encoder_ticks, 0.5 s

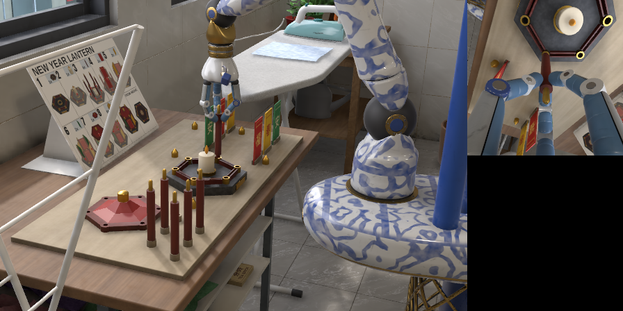R joints -12 17 -36 106 12 61 -17, 456 -129 158, 0 0 -100, 98 -20 0, 11, tips 0 -12 146, 12 7 146, -13 8 146. Torso joints 465. Base. Camera 187 1442 671, 14 -92 -36, -99 -16 3
1908,2245,1637,3254,2182,2738,1854,11,0,-12,146,12,7,146,-13,8,146,465,0,0,2048

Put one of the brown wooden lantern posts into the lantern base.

1913,2254,1641,3263,2188,2721,1848,1,0,-9,145,9,5,144,-9,5,144,465,0,0,2048
